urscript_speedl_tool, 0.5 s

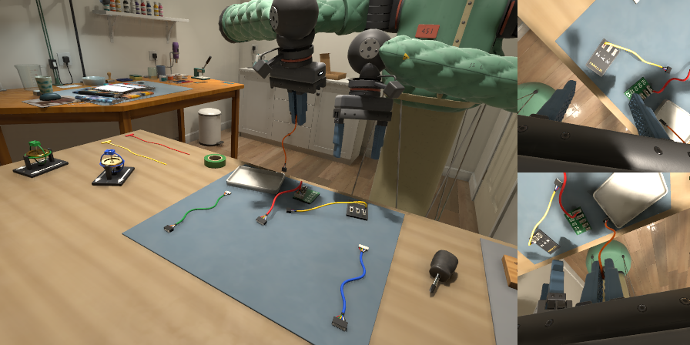R 100 162 638, 18 97 18, -74 2 67, 5. L 231 221 596, 0 98 -22, -100 -1 -7, 77. Camera 338, 3 43 90, 100 -6 0

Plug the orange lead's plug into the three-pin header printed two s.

speedl(in_tool([0.000, 0.000, 0.000, 0.00, 0.00, 0.00]), a=5) # right
rq_move(255) # right
speedl(in_tool([0.014, -0.001, 0.034, 0.02, -0.57, -0.42]), a=5) # left
rq_move(77) # left
